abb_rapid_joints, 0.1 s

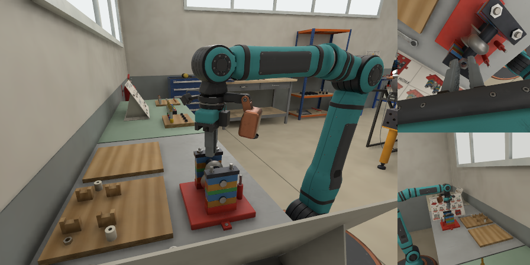R joints -8 -14 104 0 89 -133, 509 66 1046, 1 0 -100, -62 -78 0, 16. Base. Camera 667 551 1282, -23 -91 -34, -97 25 -1
MoveAbsJ [-8.5,-13.9,104.2,-0.2,89.2,-133.2], vmax, fine, tool0;
g_MoveTo 16.0;
Set_base [0.0,0.0,0.0];

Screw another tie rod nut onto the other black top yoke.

MoveAbsJ [-11.2,-16.0,105.8,0.2,90.0,-142.9], vmax, fine, tool0;
g_MoveTo 0.3;
